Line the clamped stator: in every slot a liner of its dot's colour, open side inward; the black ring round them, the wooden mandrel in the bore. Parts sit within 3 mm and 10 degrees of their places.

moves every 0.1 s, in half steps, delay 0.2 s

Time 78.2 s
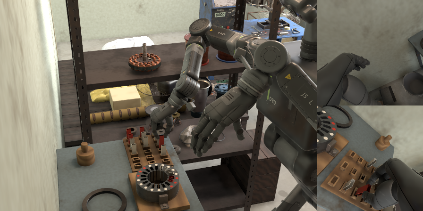C530 R504720571499600500403499475005t515532624i516560625m507543567r490540560l479540554e548645650 L536634438500600500594500534096t515512623i521394624m504394625r487393622l472396602e608626399

R504450436495426487500e479484488
R502466399494406483500m500501498r499501498e436478461
R500482375494398483500e399474427
R502496364498394482500m500501499r500501499l500501499
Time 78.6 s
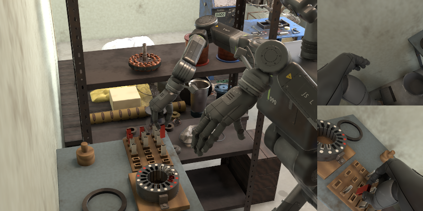C530 R505707566505600498414503449005t515532624i516560625m507543564r490541557l478541552e551642652 L536634438500600500594500534096t515512623i521394624m504394625r487393622l472396602e608626399

R504500364502394481500
R508500363504394481500
R511498366506398482500
R513498376507404484500
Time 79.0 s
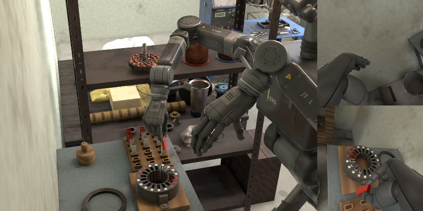C530 R505705541517598506469511405005t515532624i516560625m507545563r490542556l478542551e529638633 L536634438500600500594500534096t515512623i521394624m504394625r487393622l472396602e608626399

R513498388508414488500e447518323
R513502403508426492500e468514331
R510506418509436496500e486512347
R508516437507446496500e499520369
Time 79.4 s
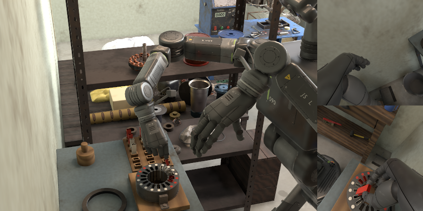C530 R506705517519595523535515408005t515532624i516560625m507545563r490542556l478542551e513642598 L536634438500600500594500534096t515512623i521394624m504394625r487393622l472396602e608626399

R506520454507456496500
R504520470506470499500
R503518485502484502500
R501510494500494502500
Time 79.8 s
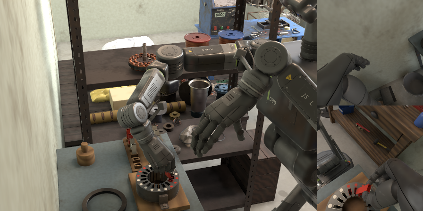C530 R508707503512593535568518429005t515532624i516560625m507545563r490542556l478542551e512645572 L536634437500600500594500534096t515512623i521394624m504394625r487393622l472396602e608626399

hold
hold
hold
hold
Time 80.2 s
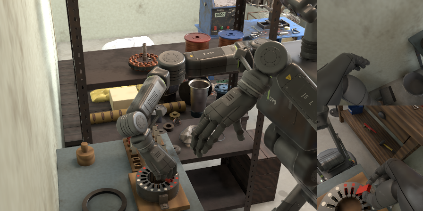C530 R508710501509593537573519434005t515532624i516560625m507545563r490542556l478542551e513647566 L536634437500600500594500534096t515512623i521394624m504394625r487393622l472396602e608626399

hold
hold
R501498506
hold
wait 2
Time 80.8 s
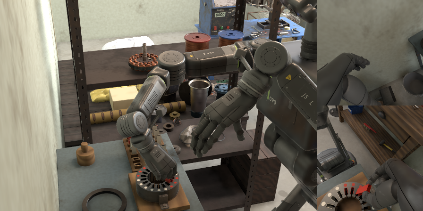C530 R508710501509593537573519434005t515532624i516560625m507545563r490542556l478542551e513647566 L536634437500600500594500534096t515512623i521394624m504394625r487393622l472396602e608626399

R502504502500498502500
R502510502502498502500
R502512502
R500508502
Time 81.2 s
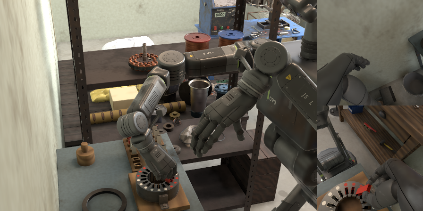C530 R508711501508593537573520435005t515532624i516560625m507545563r490542556l478542551e513647566 L536634437500600500594500534096t515512623i521394624m504394625r487393622l472396602e608626399

R500504500
R501502496
R503502495498500502500
R502500500493500504500
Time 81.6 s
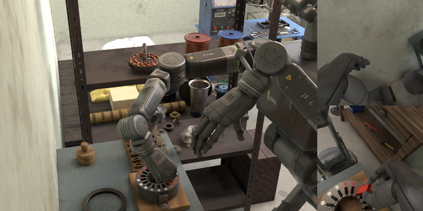C530 R508713501508592538573521435005t515532624i516560625m507545563r490542556l478542551e513648565 L536634437500600500594500534096t515512623i521394624m504394625r487393622l472396602e608626399

R503500514477502507500
R507498529459504509500e488500609
R509498539449506512500
R509498539449504510500
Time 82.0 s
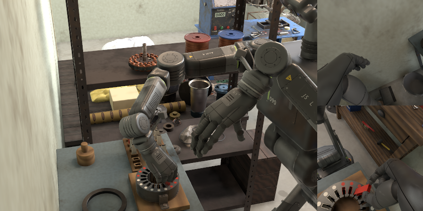C530 R508714501505596529572517433005t515532624i516560625m507545563r490542556l478542551e512648569 L536634437500600500594500534096t515512623i521394624m504394625r487393622l472396602e608626399

R506500527466502506500
hold
hold
hold
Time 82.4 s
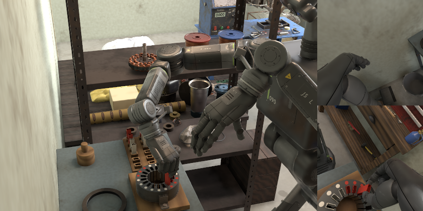C530 R509714506499600501570501428005t515532624i516560625m507545563r490542556l478542551e512651592 L536634438500600500594500534096t515512623i521394624m504394625r487393622l472396602e608626399

hold
R503510503
R503524503
R502536502
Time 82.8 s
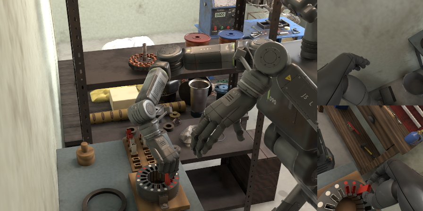C530 R509714505499600501570501428005t515532624i516560625m507545563r490542556l478542551e512651592 L536634437500600500594500534096t515512623i521394624m504394625r487393622l472396602e608626399

R500536502t501506498i501494498r500501500
R500526502t500502499i500498499
R500514502t500499500i500501500r500499500
Rt500499500i500501500r500499500
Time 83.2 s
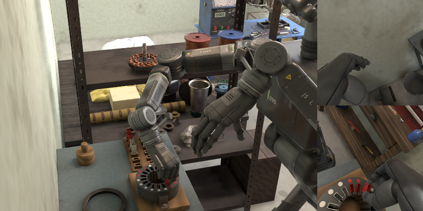C530 R509721506500600501570501429005t515532624i516560625m507545563r490543556l478542551e513655591 L536634437500600500594500534096t515512623i521394624m504394625r487393622l472396602e608626399

Rt500498500i500502500
Rt500498500i500502500
Rt500497500i500503500
Ri500503500m500500502r500498502l500499501
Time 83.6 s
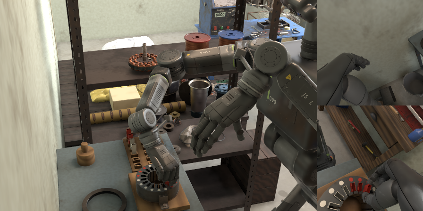C530 R509722506499600501570501429009t515530624i516562625m507545563r491542556l478542551e513656591 L536634437500600500594500534096t515512623i521394624m504394625r487393622l472396602e608626399

R500494502m500499506r500499506l501498505
R500482502i499502500m499501507l500498504
R501468512498492500500m499500506r500500503l501498504e498482509
R502456534498476500500m500500502r500500502l501498503e498476517
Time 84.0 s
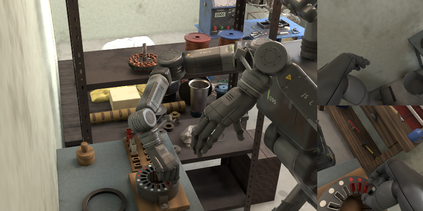C530 R509722506499600501570501429012t515528624i516566625m507544567r491540560l479540554e513656591 L536634437500600500594500534096t515512623i521394624m504394625r487393622l472396602e608626399

R499458566500458500500m500500502r500500502e499476525
R495474604500442500500m500500502l500500502e505488542
R493490629500432500500r499500502e510492553
R494498643500428498500m500500502r499500502e513494558
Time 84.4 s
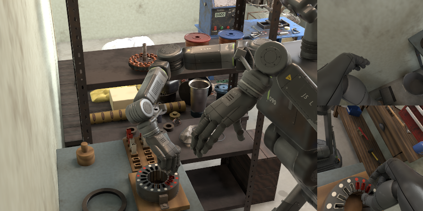C530 R509714514499600500583501444013t515527624i515567625m506544571r491540563l479538558e513652594 L536634437500600500594500534096t515512623i521394624m504394625r487393622l472396602e608626399

R494498637502432498500m500500502r500500502l500501501e514492554
R494500628502436500500e513490546
R495504612502442500500r500500501e514490542
R495514595502450500500m500500501e511498532
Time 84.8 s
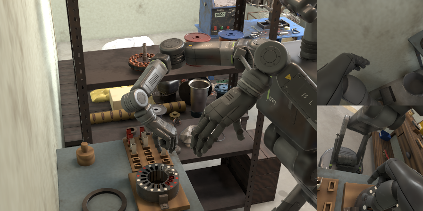C530 R507714541499600499599500487013t515527624i515567625m506544573r490540566l479539559e515650606 L536634438500600500594500534096t515512623i521394624m504394625r487393622l472396602e608626399

R497522577502460500500e510502524
R499528558502470500500
R501526539502480500500
R501522524
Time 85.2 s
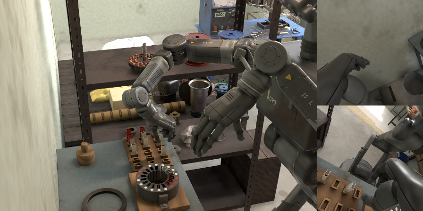C530 R506717558500600499598500519013t515527624i515567625m506544574r490540566l479539559e518649613 L536634438500600500594500534096t515512623i521394624m504394625r487393622l472396602e608626399

R501514514
hold
hold
hold
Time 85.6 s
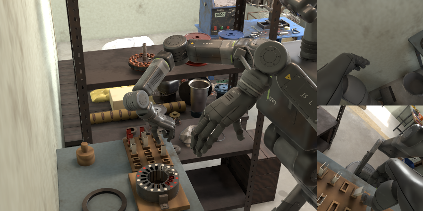C530 R506721563500600500597500525013t515527624i515567625m507544574r490540566l479539559e519651615 L536634438500600500594500534096t515512623i521394624m504394625r487393622l472396602e608626399

hold
hold
R502498500
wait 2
R502518500
R502536500t500501500i500499500
R502536502t500504500i500496500
R502522502
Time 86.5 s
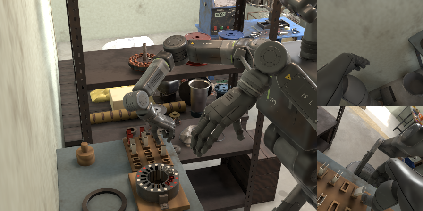C530 R506722563500600500597500525013t515527624i515567625m507544574r490540566l479539559e519651615 L536634438500600500594500534096t515512623i521394624m504394625r487393622l472396602e608626399

Ri500496500
Rt500501500i500499500
Rt501505499i501495499m500500498r500500498l500500499
Rt500499500i500500501m499500500r500499500l500500501
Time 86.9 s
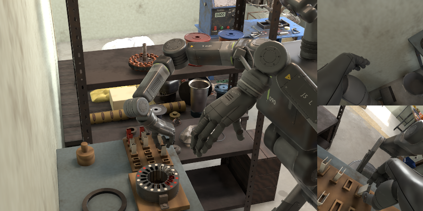C530 R506728563500600500597500525008t515531624i515563625m506544574r490540566l479539559e519654614 L536634438500600500594500534096t515512623i521394624m504394625r487393622l472396602e608626399

Rt500502499i500497499r500500499l501500500
R502490500t500506499i501493498m500500497r500500497l501500498
R502476500
R502452502t501507498r500500497l501500497
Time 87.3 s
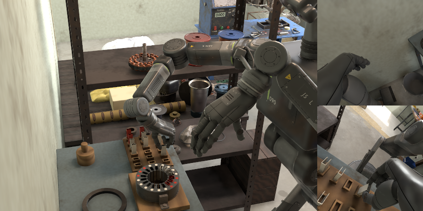C530 R506728563500600500597500525007t515531624i515562626m506544574r490540566l479539559e519654614 L536634438500600500594500534096t515512623i521394624m504394625r487393622l472396602e608626399

R502426502t501508498i501494498m500500497r500500497l501500498e501466512
R502416500502510502500i501493498m500500497l501500498e504460518
R502426498505528503500m500500497r500500497l500500498e506468519
R497442480510552506500e505476513
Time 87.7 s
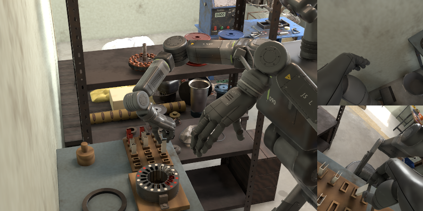C530 R506719563500600500597500525005t515533624i516561625m506544570r490540562l479539556e519650616 L536634438500600500594500534096t515512623i521394624m504394625r487393622l472396602e608626399

R489454453516578509500m500500497r500501497l500500498e497478497
R481466426520596508500e489486478
R477482409523606503500e483492463
R473494401522608499500m500501497r499501499l500501499e482496457
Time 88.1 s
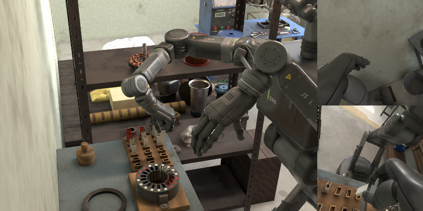C530 R505707559497600507600504492005t515533624i516561625m506544567r490540559l479539554e519645617 L536634438500600500594500534096t515512623i521394624m504394625r487393622l472396602e608626399

R471498400522608497500e481496453
R473504408519600494500e484498456
R478508421517590492500r500501499l500501499
R481514437512576491500
